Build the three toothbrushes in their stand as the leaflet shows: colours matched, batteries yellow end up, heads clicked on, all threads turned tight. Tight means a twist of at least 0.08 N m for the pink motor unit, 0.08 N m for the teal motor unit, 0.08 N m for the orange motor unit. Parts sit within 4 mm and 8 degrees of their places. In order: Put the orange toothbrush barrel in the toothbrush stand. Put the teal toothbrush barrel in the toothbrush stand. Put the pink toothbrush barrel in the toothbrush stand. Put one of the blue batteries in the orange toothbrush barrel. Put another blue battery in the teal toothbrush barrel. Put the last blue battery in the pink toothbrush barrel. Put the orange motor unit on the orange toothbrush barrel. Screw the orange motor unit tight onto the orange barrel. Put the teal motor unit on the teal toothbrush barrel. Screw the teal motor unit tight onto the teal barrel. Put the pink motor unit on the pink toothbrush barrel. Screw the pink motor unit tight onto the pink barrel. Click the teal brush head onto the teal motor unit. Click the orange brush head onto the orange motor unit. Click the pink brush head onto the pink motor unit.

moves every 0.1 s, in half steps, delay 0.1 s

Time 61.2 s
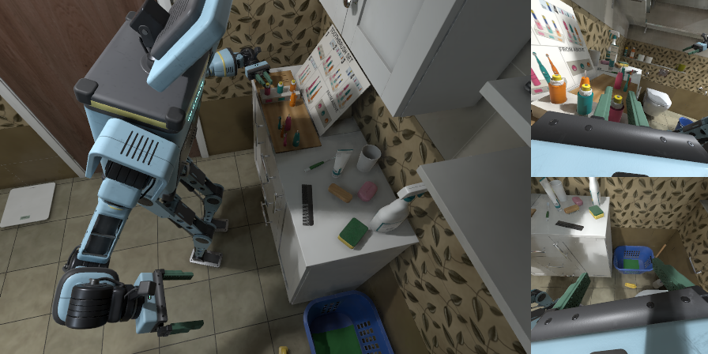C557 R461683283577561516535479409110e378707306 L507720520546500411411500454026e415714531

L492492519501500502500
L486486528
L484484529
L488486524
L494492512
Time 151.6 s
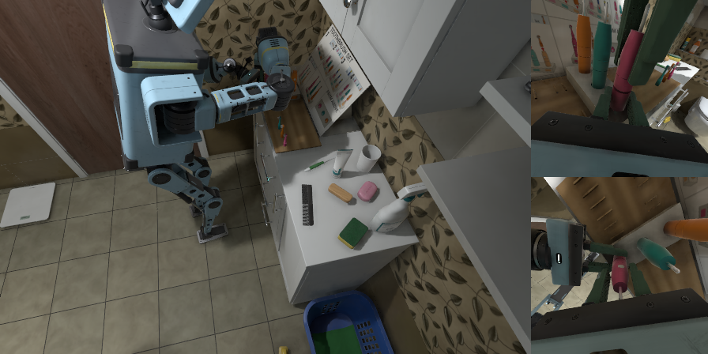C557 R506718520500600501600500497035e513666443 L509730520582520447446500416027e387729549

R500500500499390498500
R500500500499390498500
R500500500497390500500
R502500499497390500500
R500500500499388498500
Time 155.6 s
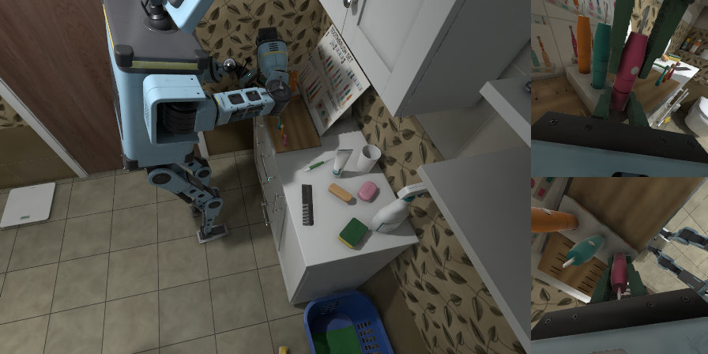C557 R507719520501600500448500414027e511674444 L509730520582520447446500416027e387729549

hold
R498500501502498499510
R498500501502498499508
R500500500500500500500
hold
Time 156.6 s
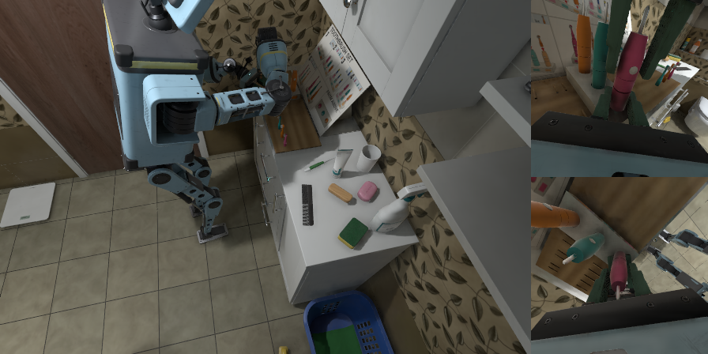C557 R506719520500600501463501407035e511673444 L509730520582520447446500416027e387729549

R501500502499384498500
R500500500499382498500
R500500500499384498500
R500500500497384500500e502492499
R500500500497382500500
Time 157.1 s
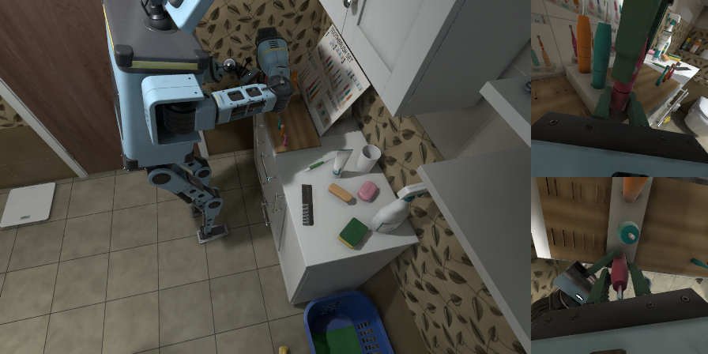C557 R506719520501600501563500422035e513669443 L509730520582520447446500416027e387729549

R500500500499382498500
R500500500499382498500
R500500500497384500500
R502500499497382500500
R500500500499382498500
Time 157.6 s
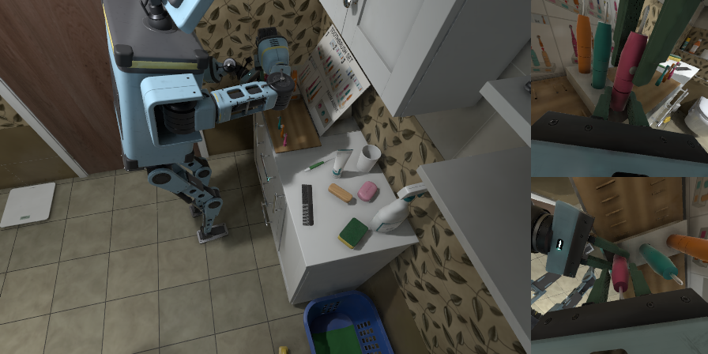C557 R506719520500600501598500521035e513665443 L509730520582520447446500416027e387729548

R500500500499384498500
R500500500497384500500
R502500499497382500500
R500502500499386498500
R500500500499402498500
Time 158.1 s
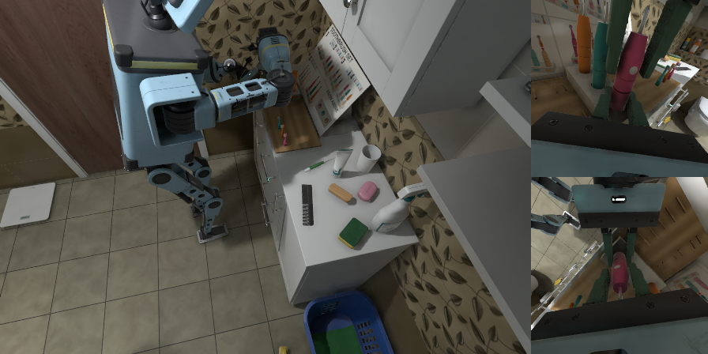C557 R506718520500600500526500597035e514662443 L509730520582520447446500416027e387729548

R500498500499424498489
R500500500499458498500
hold
hold
R502502499500504500500
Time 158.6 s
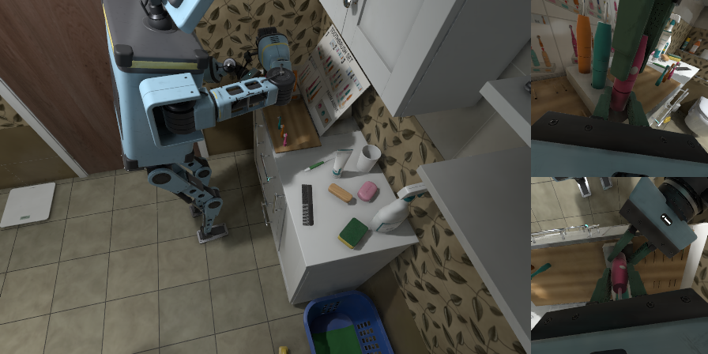C557 R506718520500600501469500595027e514661443 L509730520582520447446500416027e387729548

R502502499501528502496
R500502500501556502500
R500502500501584502500
R500502500501604502500
R500502500501610502500e499516498
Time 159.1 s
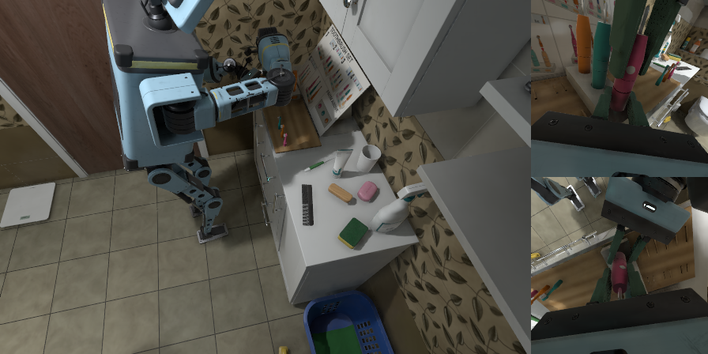C557 R506718520500600501507499600027e514662443 L509730520582521447446500416027e387729549

R500502500501612502500
R500502500503612500500
R500500500503612500500
R500500500503612500500
R500500500503612500500
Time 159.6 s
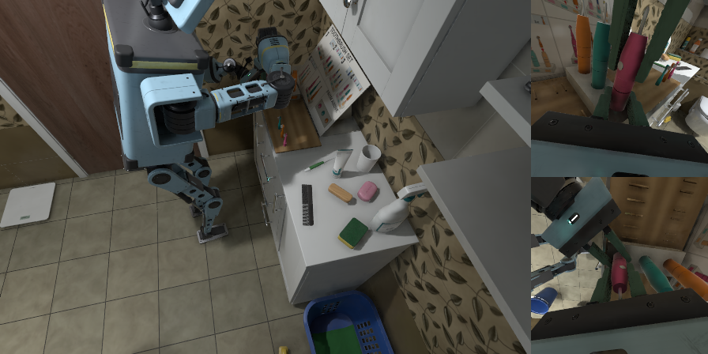C557 R506719520500600500590500544027e514665443 L509730520582520447446501416027e387729549

R500500500503612500500
R500500500503610500500
R499500498501610502500
R499500498501612502500
R497500500503612500500
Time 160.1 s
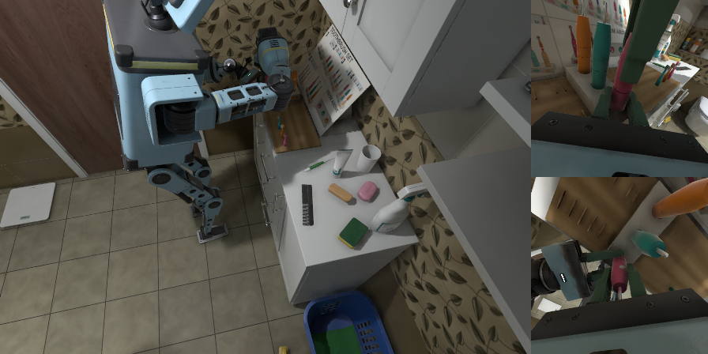C557 R507719520500600501583500445027e513668443 L509730520582520447446500416027e387729549

R498500501503612500500
R498500501502610503500
R498500501502606503500
R497500500504592502500
R498500501503574500500
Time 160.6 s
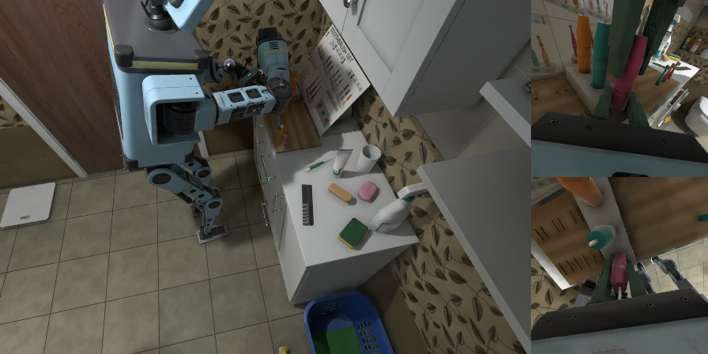C557 R507719520501600500495500400027e512672444 L509730520582520447446500416027e387729549

R498500501501560502500
R498500501501550502500
R498500501503546500500
R498498501503544500500
R498498501501544502500
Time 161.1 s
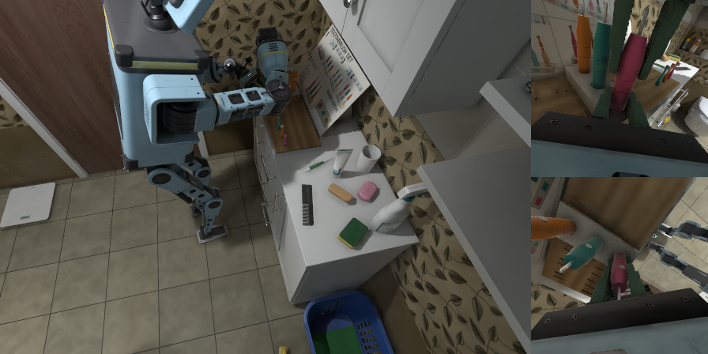C557 R507719520501600500442500419027e511674444 L509730520582520447446500416027e387729549

R498500501501546502500
R498500501503546500500
R500498500503542500500
R500498500500526500500
R500500500500512500500
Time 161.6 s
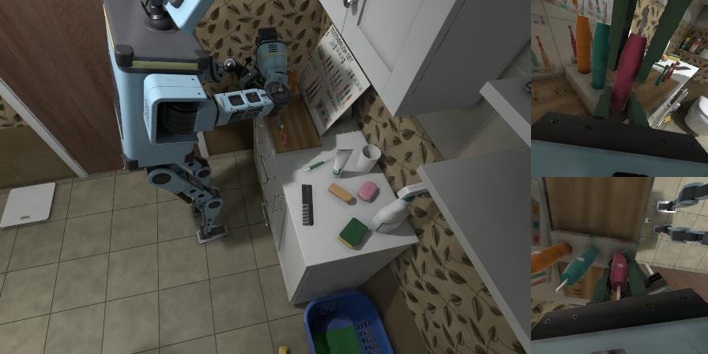C557 R506719520500600500414500448027e510676444 L509730520582520447445501416027e387729549

hold
hold
R500500500500500500511 L501500502498498501513
hold
hold
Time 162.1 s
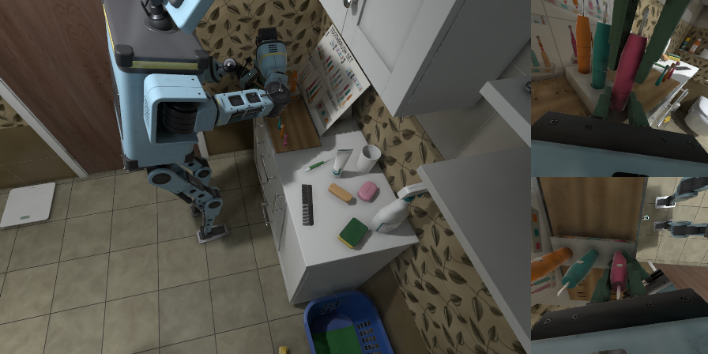C557 R506719520500600500412500452027e510676444 L509730520582520447446500416033e387729549

L499500498500500500500
R500494500 L496500501
R500468500 L478496514
R499438498 L458488527
R500416493499496498500 L444484535
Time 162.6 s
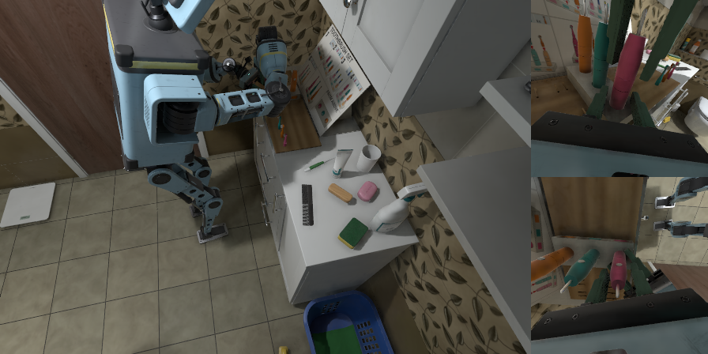C557 R506716520500600500412500453038e510675445 L508730521582520447446500416040e385729549

R500414480492490496494e520424497 L439484539
R504440439479470486500e532400473 L439484539
R507478397466450475500e535396451 L445486534
R506522382466442471500e529406446 L467492520
R507554387467444470500e519420453
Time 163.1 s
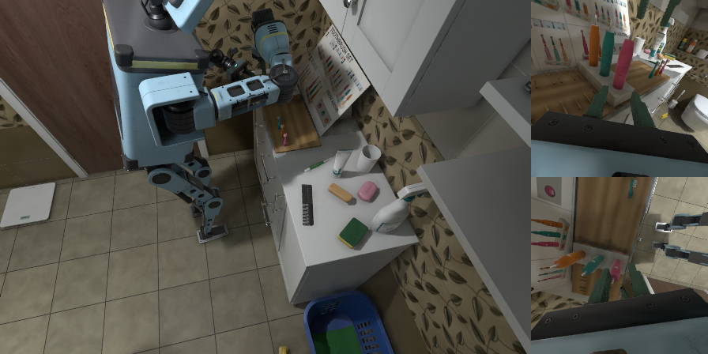C557 R507699508513599488425502434032e517654440 L492726531583520447446500416040e369722556

R509572393470446467500e514454459
R511574402477448467500e512490466
R509576413483452468500
R511574424488458471500
R514566449493472480500 L500498500
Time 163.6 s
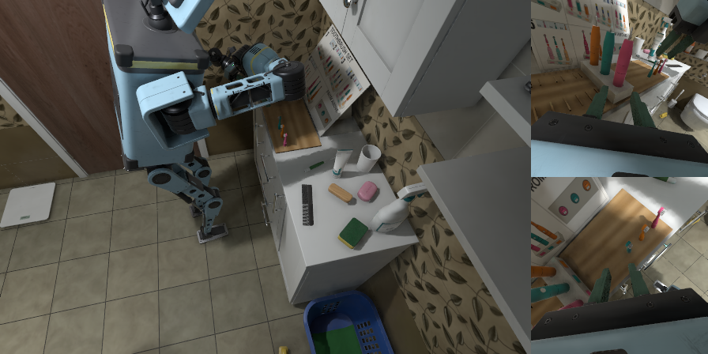C557 R509717480550585482466501406032e521645429 L490726532582520447446500416040e368722556

R516556475497488492500e505536486
R511532492e503530490
hold
R500500500
hold
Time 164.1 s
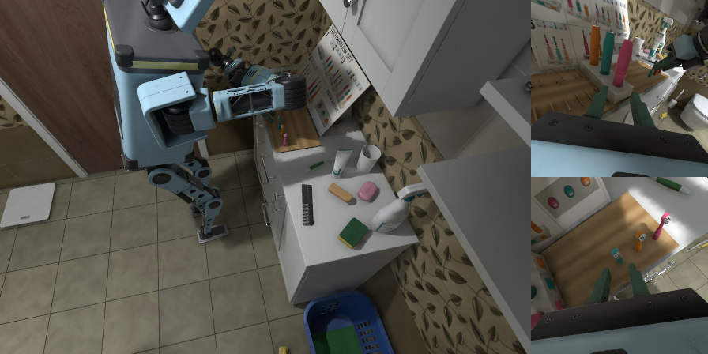C557 R513729473560579487478500402032e522651426 L491726532583520447446500416040e368722556

R503504500
R516520498499502498500
R526538495499506498500
R527540492
R524532495
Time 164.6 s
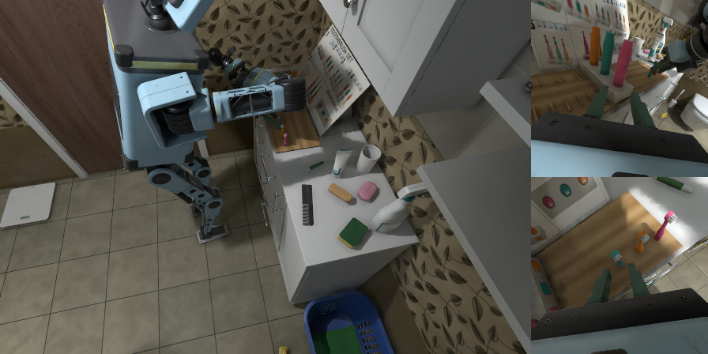C557 R515733473560579485476499403032e522654425 L490726532583520447446500416040e368722556

R521526494
R516522495
R510514497
R504504499500500500468
R500500500
